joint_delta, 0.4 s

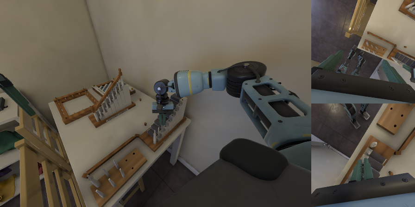R joints 125 44 -118 87 -66 77 64, 504 -272 156, -24 12 -96, 47 88 -1, 6. L joints 144 38 -88 99 -62 106 -86, 439 176 451, 0 0 -100, 47 -88 0, 110. Torso joints 434. Base. Head -29 38. Camera 174 -42 607, 69 -39 -62, -49 -87 0

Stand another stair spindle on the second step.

R499500500501499498500514 B500500500
